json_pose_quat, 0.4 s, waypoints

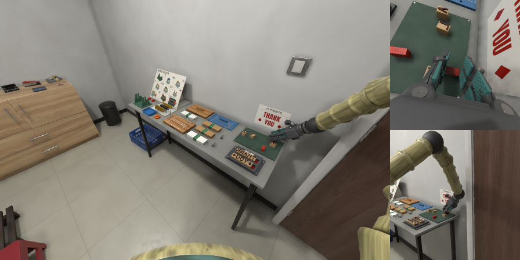R 828 -540 44, 49 49 -72, 70 -71 0, 33. Base. Camera 137 -3 640, 79 -2 -61, -2 -100 0
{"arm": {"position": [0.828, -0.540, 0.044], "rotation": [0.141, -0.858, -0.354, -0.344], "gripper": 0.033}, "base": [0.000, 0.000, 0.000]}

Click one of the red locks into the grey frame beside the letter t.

{"arm": {"position": [0.828, -0.539, 0.050], "rotation": [0.140, -0.859, -0.354, -0.343], "gripper": 0.023}, "base": [0.000, 0.000, -0.001]}
